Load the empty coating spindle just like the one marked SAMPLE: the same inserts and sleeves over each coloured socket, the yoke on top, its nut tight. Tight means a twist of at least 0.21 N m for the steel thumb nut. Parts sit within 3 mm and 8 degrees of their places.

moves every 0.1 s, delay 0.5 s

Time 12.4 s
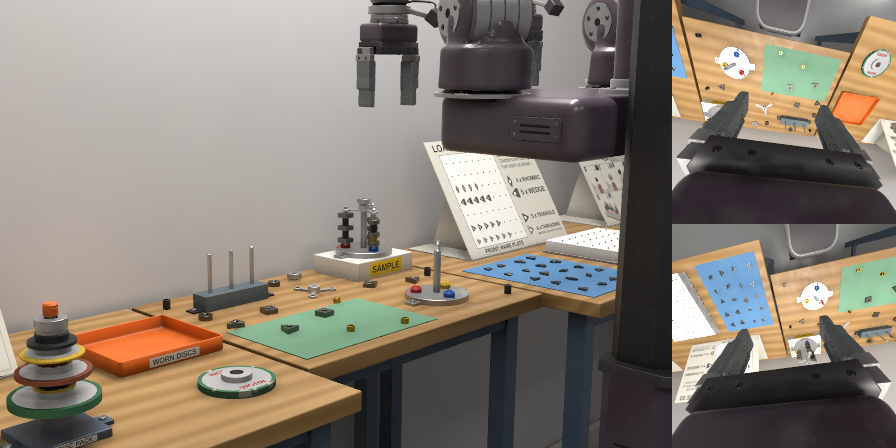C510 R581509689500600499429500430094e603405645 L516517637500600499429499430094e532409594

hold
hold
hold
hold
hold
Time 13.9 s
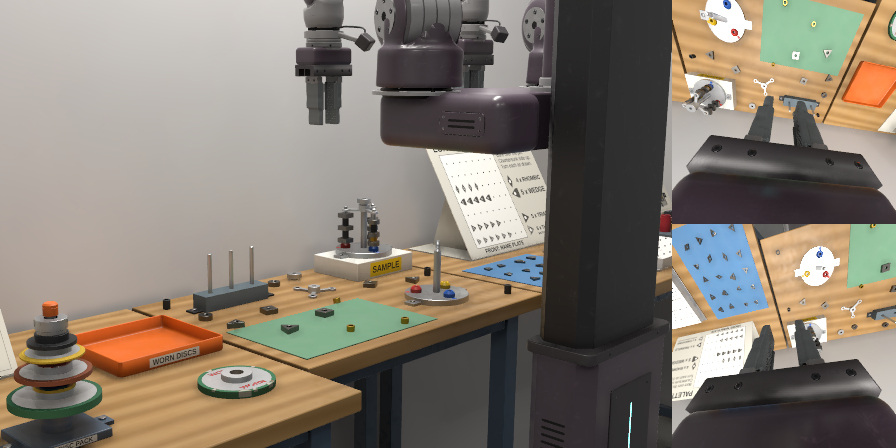C510 R566525704500600500424500435031e583410671 L490530655501600500429500430030e508416619

R508550491501509501500 L465541506
R510551490501510500500 L464540506
R511550488501510500500e489550532 L464539507
R512549486501509500500 L464537507
R514548484501508501500 L468533506
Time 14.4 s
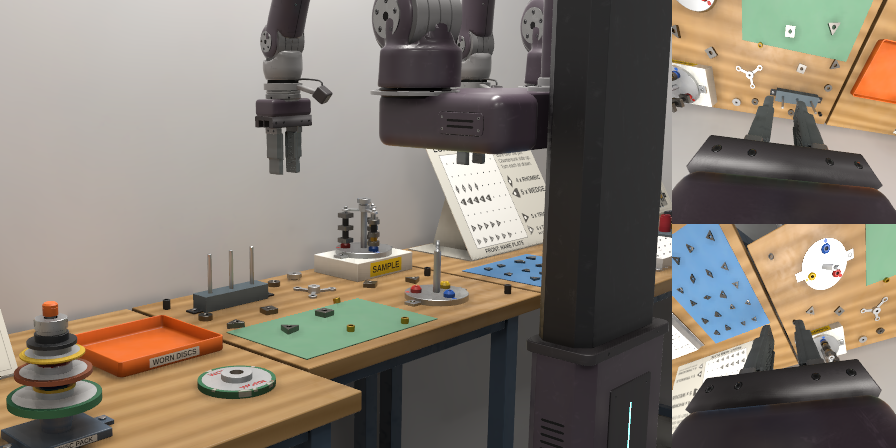C510 R568553702500600500415500448031e574427691 L472552660501600500429501430030e492434631

R517546482501508501500 L475527504
R520541478500508500500 L486519502
R522535477500507500500 L495512500
R520525479501505500500 L499506500
R516517483501504500500
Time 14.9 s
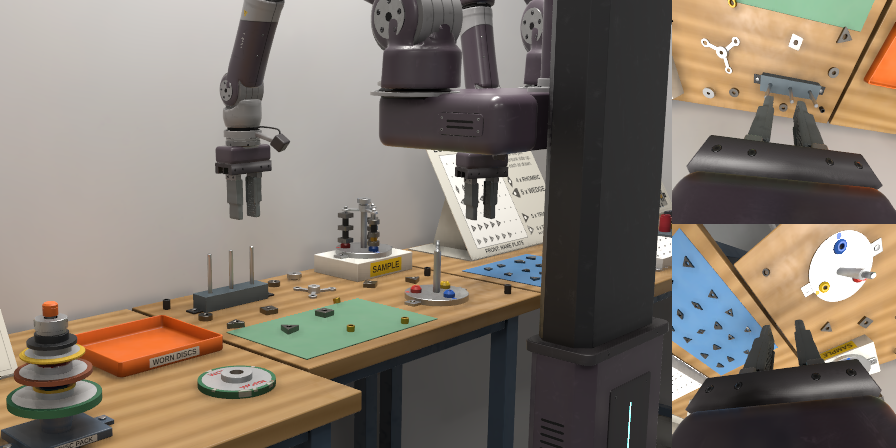C510 R574580696500600500407500463031e569454706 L454573664501600499429501430030e479456636

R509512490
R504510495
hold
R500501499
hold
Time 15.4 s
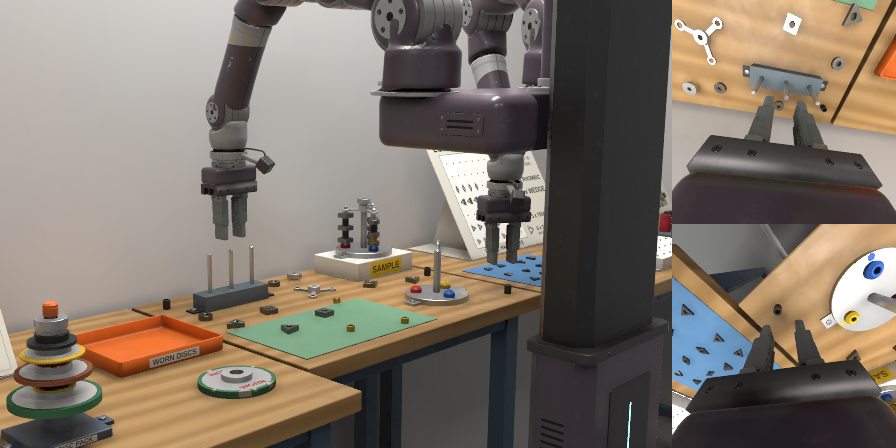C510 R583597686500600500404500473031e576475711 L450579664501600500429500430030e476463637

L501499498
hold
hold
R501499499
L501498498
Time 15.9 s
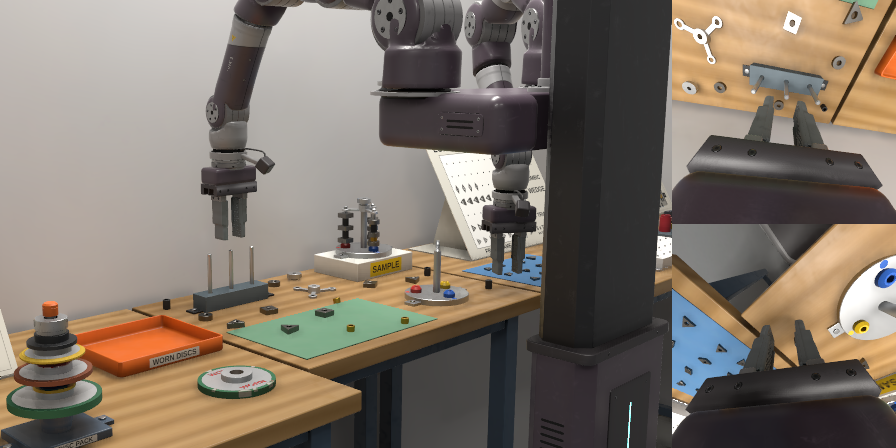C510 R584600685500600500403500474031e577479711 L450579665500600500429500430030e476463637

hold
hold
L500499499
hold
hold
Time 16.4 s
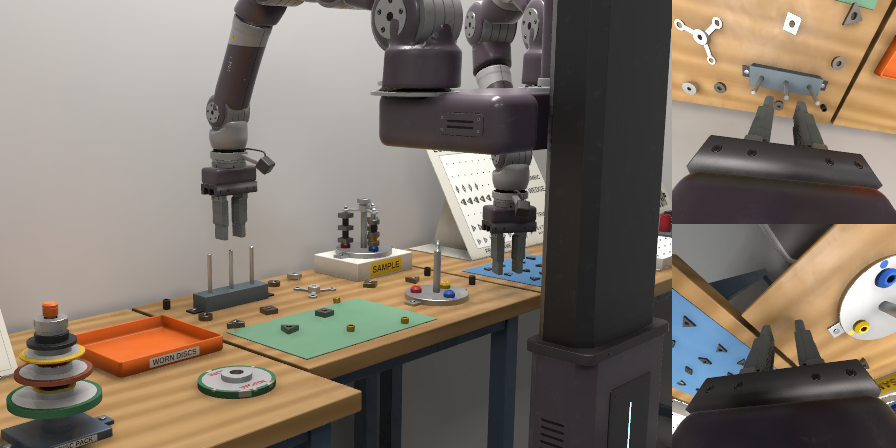C510 R584600685500600500403500474031e577479711 L450579664500600500429500430030e476463637

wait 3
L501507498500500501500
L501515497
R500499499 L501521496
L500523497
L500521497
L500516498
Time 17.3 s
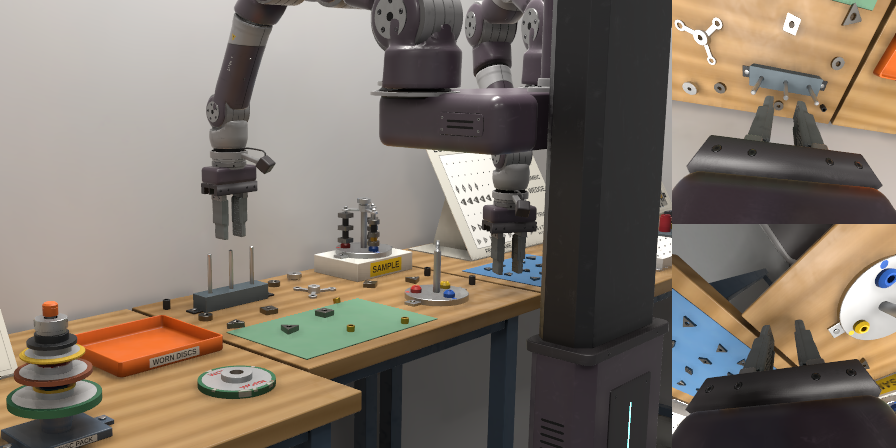C510 R584600685500600500403500474031e577479711 L450579664500600500429500430030e476463637

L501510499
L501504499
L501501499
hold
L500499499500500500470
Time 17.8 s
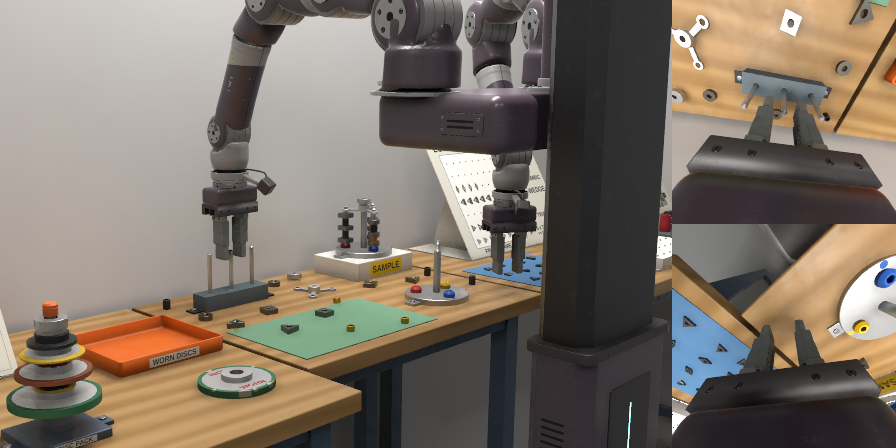C510 R584599685500600500403500474031e577479711 L450590663500600500429500430030e475473638

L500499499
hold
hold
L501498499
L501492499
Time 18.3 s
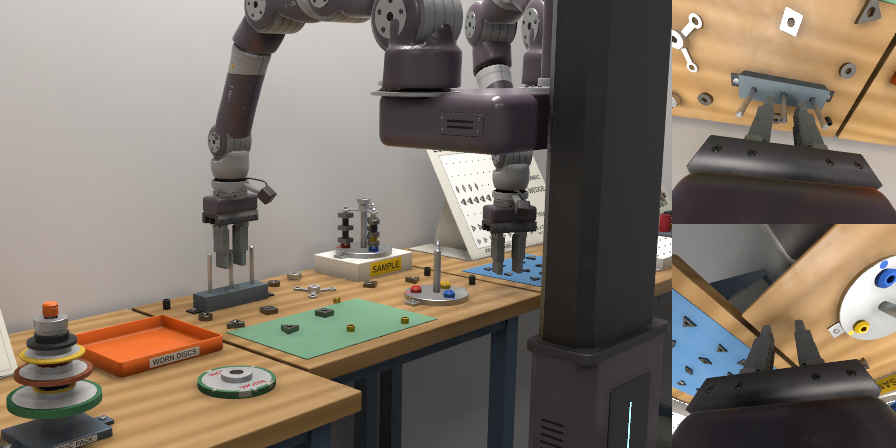C510 R584599685500600500403500474031e577479711 L450592663500600500429500430029e475474638

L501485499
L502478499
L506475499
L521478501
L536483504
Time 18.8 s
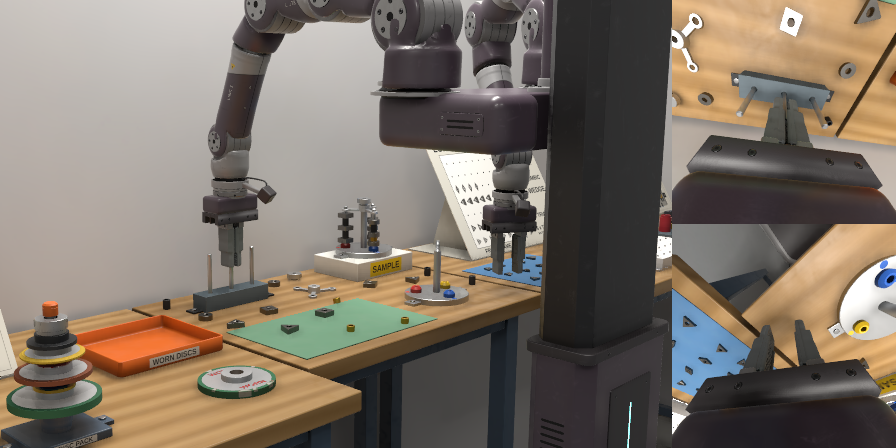C510 R584599685500600500403500474031e577479711 L450590663499600500429500430007e475473638

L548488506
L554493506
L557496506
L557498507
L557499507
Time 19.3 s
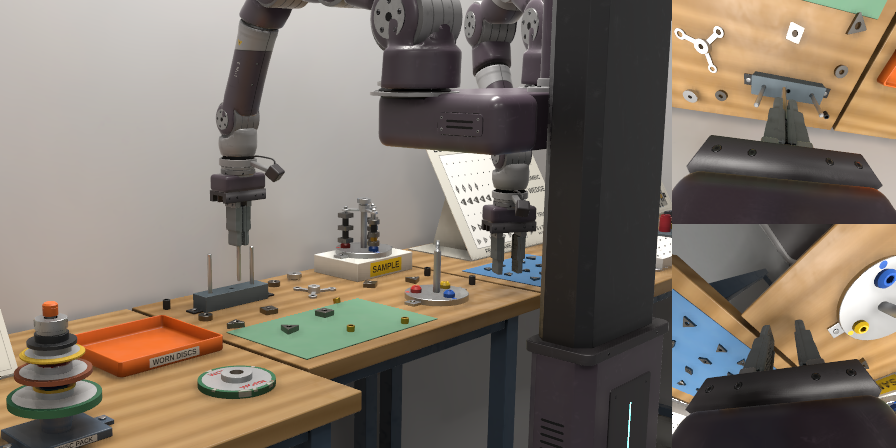C510 R584599685500600500403500474031e577479711 L458581664499600500429499429007e480461639

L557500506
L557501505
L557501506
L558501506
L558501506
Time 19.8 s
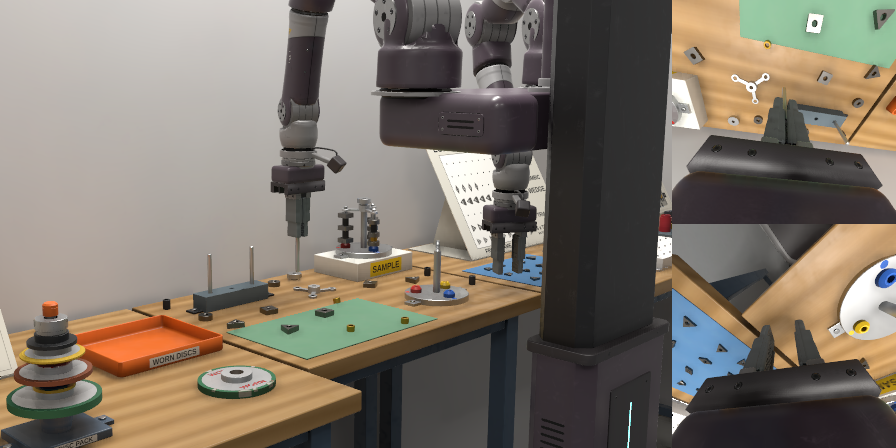C510 R584599685500600500403500474031e577479711 L487579668499600500429499429007e498455647

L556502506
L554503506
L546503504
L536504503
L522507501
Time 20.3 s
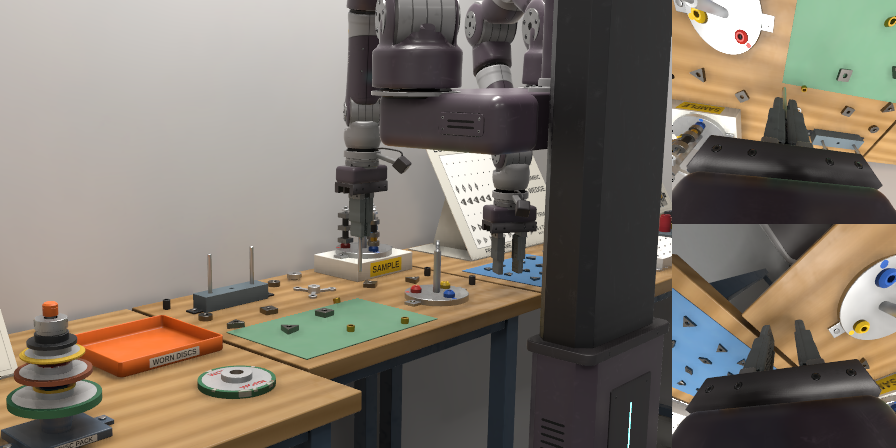C510 R584599685500600500403500474031e577479711 L517579672498600500429499430007e520455652

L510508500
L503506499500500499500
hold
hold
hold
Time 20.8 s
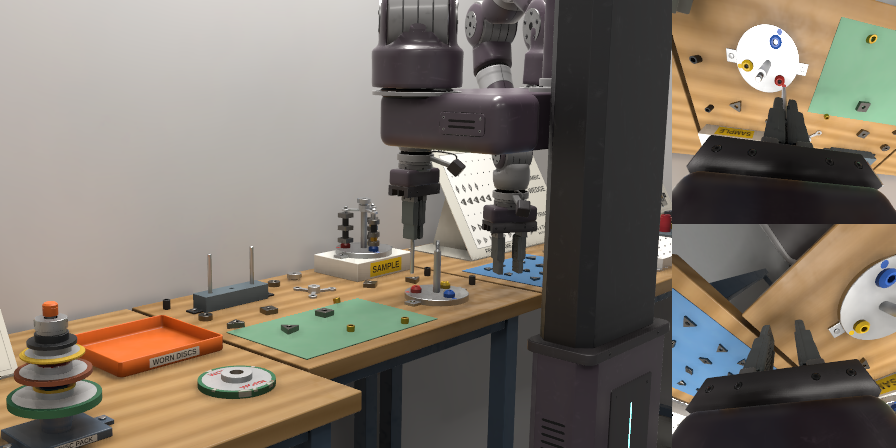C510 R585599685500600500403500474031e576479711 L537582674499600500429499430007e536458653

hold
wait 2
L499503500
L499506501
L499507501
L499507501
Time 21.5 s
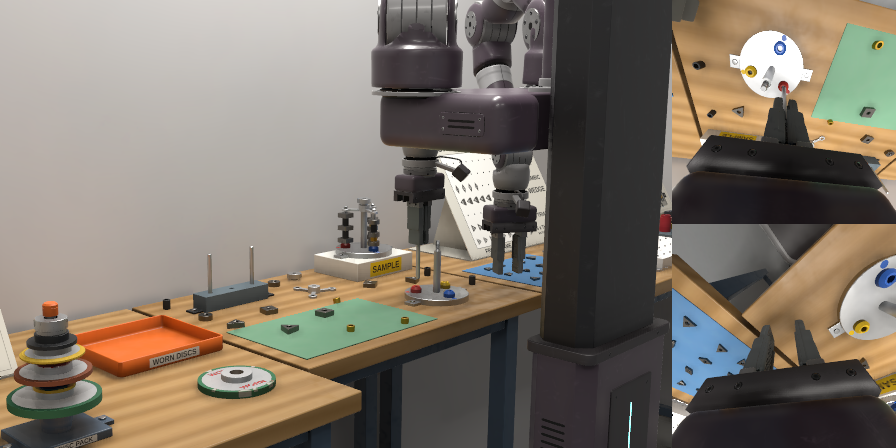C510 R585599685500600500403500474031e577479711 L538583674499600500429499430007e537459653

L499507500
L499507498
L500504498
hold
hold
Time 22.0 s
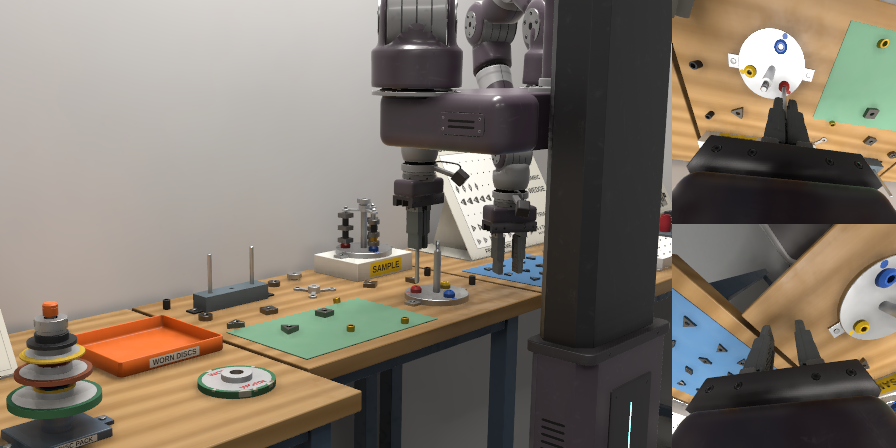C510 R584599685500600500403500474031e577479711 L538587675499600500429499430007e536462654

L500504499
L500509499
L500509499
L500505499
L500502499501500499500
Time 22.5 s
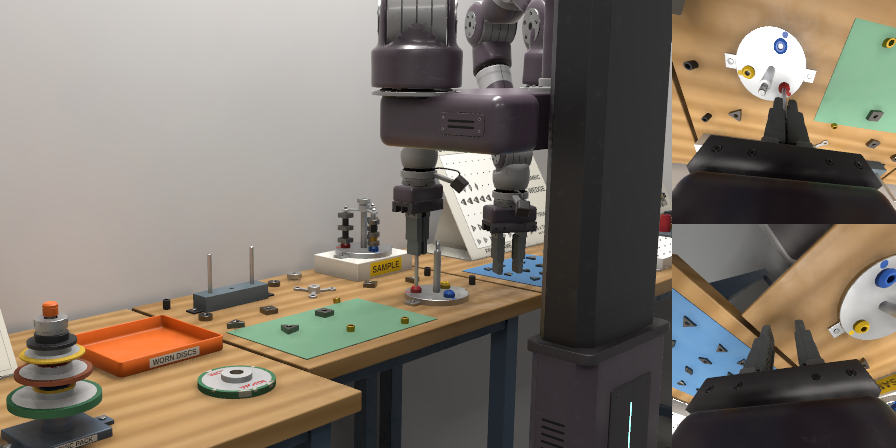C510 R584599685500600500403500474031e577479711 L538589675499600500429499430007e536464655

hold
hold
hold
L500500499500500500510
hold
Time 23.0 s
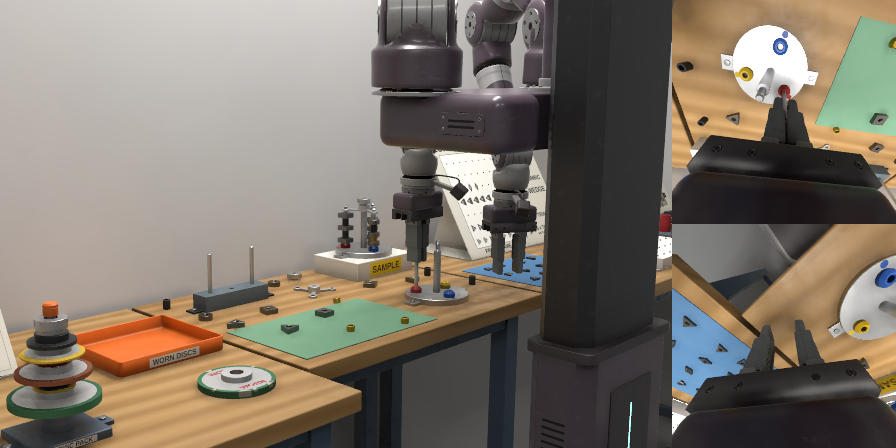C510 R584599685500600500403500474031e577479711 L538592675500600500429500430007e536468656

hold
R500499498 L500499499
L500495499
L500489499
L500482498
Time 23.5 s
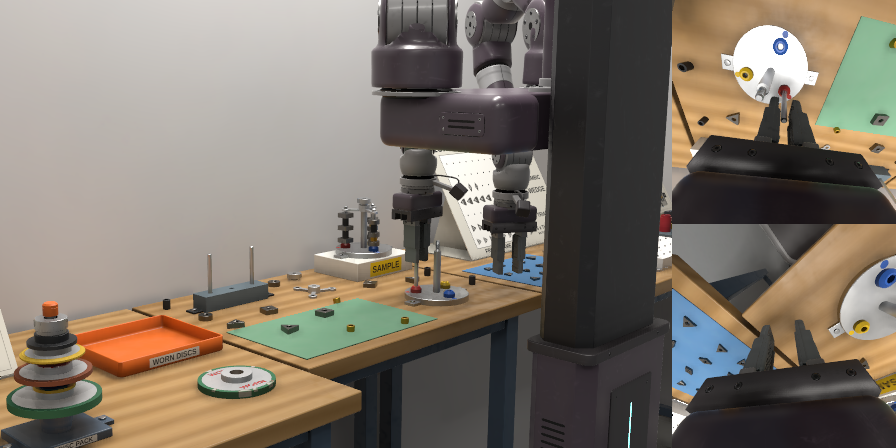C510 R584600685500600500403500474031e577479711 L538592675500600500429500430017e536468656

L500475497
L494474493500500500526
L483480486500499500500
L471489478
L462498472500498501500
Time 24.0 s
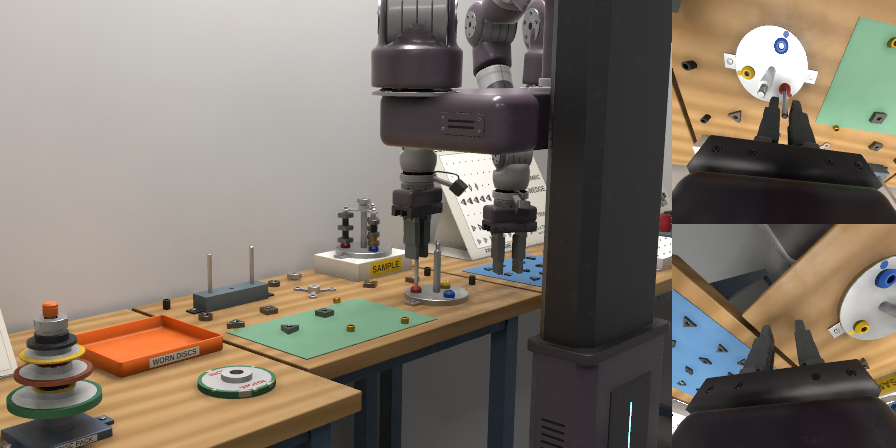C510 R584600685500600500403500474031e577479711 L538588675500600500429500430017e536464655

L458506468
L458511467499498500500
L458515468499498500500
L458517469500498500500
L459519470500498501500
